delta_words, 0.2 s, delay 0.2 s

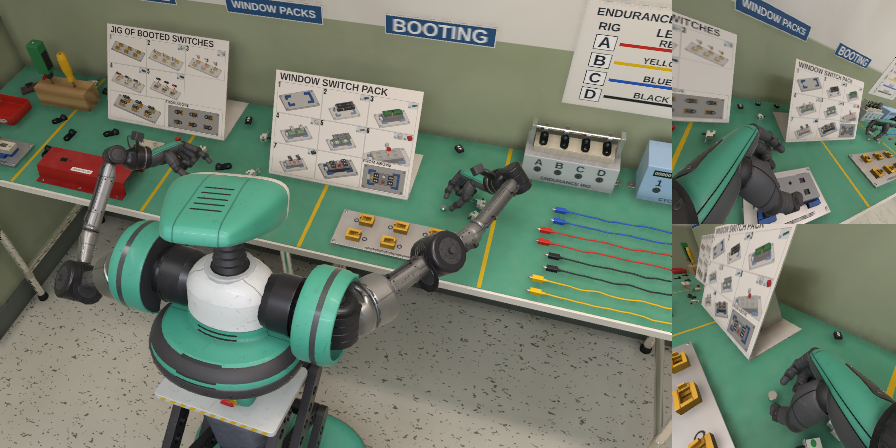R 236 1301 1215, -56 82 -12, -20 1 98, 17, tips 15 24 125, 15 69 126, 7 44 74, -10 40 66, -21 39 60. L -432 1196 1268, 78 56 -28, -34 0 -94, 41, tips 15 -8 124, 15 -85 126, 6 -43 74, -10 -40 66, -21 -39 60. Base. Camera 1338, -4 75 66, 100 6 0

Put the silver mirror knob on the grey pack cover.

R left 10 down 14 near 2 close 1t500500500i500500500r500500500l500500500 L right 0 close 1t500500500i499500500m500500500r500500500l500500500
